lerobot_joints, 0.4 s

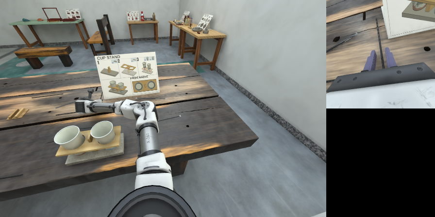R joints 9 85 -98 74 32 -64 -97, 960 292 20, 82 1 -57, 1 -100 0, 26. Torso joints 540. Base. Camera 251 -18 557, 71 -15 -68, -21 -98 0
{"j1.pos": 8.9, "j2.pos": 85.0, "j3.pos": -97.8, "j4.pos": 74.1, "j5.pos": 31.8, "j6.pos": -64.5, "j7.pos": -96.8, "grip.pos": 24, "t1.pos": 540.2, "forward.pos": 0.0, "left.pos": 0.0, "turn_left.pos": 0.0}

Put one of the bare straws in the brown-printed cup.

{"j1.pos": 8.2, "j2.pos": 84.0, "j3.pos": -98.2, "j4.pos": 72.5, "j5.pos": 31.1, "j6.pos": -63.6, "j7.pos": -96.7, "grip.pos": 0, "t1.pos": 540.0, "forward.pos": 0.0, "left.pos": 0.0, "turn_left.pos": 0.0}
